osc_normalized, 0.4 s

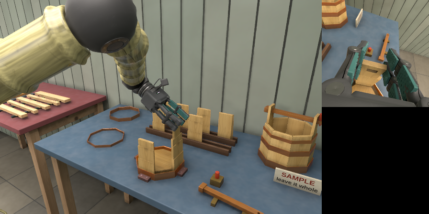R 753 -338 216, 29 -78 -56, -94 -35 0, 40. Camera 274 -903 563, 54 75 -37, 80 -59 -3

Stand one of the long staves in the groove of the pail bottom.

[0.001, 0.000, -0.016, 0.000, 0.000, 0.000, 1.00]
